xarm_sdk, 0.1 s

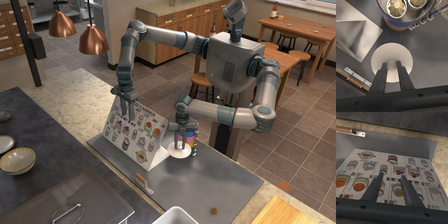R 702 -199 250, -1 0 -100, 1 -100 0, 49. L 622 110 182, 0 -1 -100, -72 69 0, 26. Base. Camera 1393 709 1102, -60 -54 -59, -69 72 4
right.set_servo_cartesian([702.2, -198.8, 249.6, -179.9, 0.3, 0.6])
right.set_gripper_position(324)
left.set_servo_cartesian([621.6, 110.2, 182.2, -179.8, -0.4, -134.0])
left.set_gripper_position(176)
base.move(0.0, 0.0, 0.0)

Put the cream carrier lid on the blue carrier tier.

right.set_servo_cartesian([701.9, -198.6, 249.9, -179.9, 0.3, 0.6])
left.set_servo_cartesian([595.9, 102.7, 243.2, -182.0, -0.1, -133.0])
left.set_gripper_position(111)
base.move(-0.1, 0.0, 0.0)
